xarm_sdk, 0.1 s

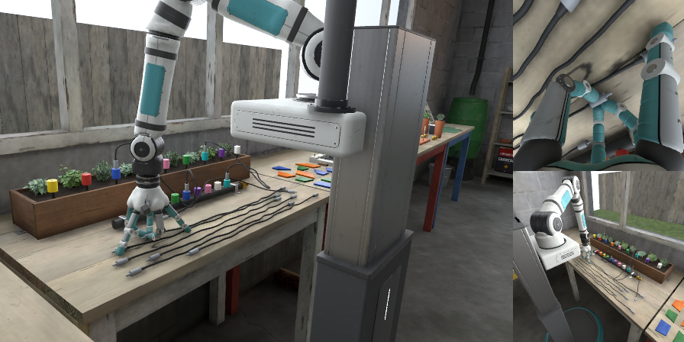R 414 248 4, 0 1 -100, 100 -7 0, 9, tips 0 -13 132, 102 -33 138, 7 10 133, -7 10 132, -104 -34 137. Base. Camera -383 826 455, 59 -77 -25, -78 -62 5
arm.set_servo_cartesian([413.8, 247.9, 4.0, -180.0, -0.4, 85.7])
arm.set_gripper_position(50)
arm.move_thumb(0.0, -12.8, 132.3)
arm.move_index(102.3, -33.0, 138.4)
arm.move_middle(6.8, 10.4, 132.5)
arm.move_ring(-7.3, 10.3, 132.4)
arm.move_little(-104.1, -33.8, 136.9)
base.move(0.0, 0.0, 0.0)

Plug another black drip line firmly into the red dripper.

arm.set_servo_cartesian([416.0, 250.2, 25.1, -180.1, -0.2, 85.7])
arm.set_gripper_position(0)
arm.move_thumb(0.0, -4.3, 126.0)
arm.move_index(100.0, -32.2, 140.0)
arm.move_middle(1.9, 2.9, 126.6)
arm.move_ring(-2.6, 3.6, 126.6)
arm.move_little(-98.8, -32.1, 140.2)
